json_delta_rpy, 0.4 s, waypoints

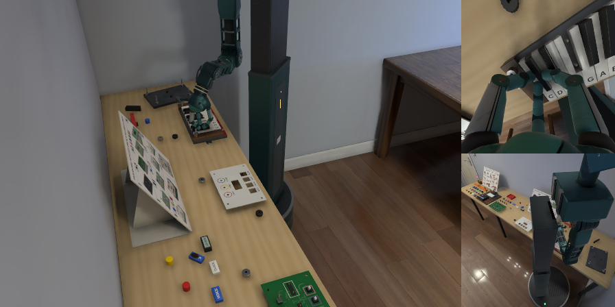R 77 295 55, 2 -3 -100, -30 -96 2, 11, tips 0 -14 151, 14 8 152, -11 6 151. Base. Camera -739 1554 954, 39 -72 -58, -89 -45 -3

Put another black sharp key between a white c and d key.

{"arm": {"position": {"x": -0.9, "y": 1.8, "z": -8.0}, "rotation": {"roll": 0.1, "pitch": 0.0, "yaw": 0.0}, "grip": 0.00, "thumb": {"thumb_x": 0.0, "thumb_y": 3.7, "thumb_z": -1.5}, "index": {"index_x": -11.4, "index_y": -6.7, "index_z": -6.3}, "middle": {"middle_x": 7.8, "middle_y": -4.1, "middle_z": -4.2}}, "base": {"forward": -0.2, "left": 0.0, "turn_left": 0.0}}
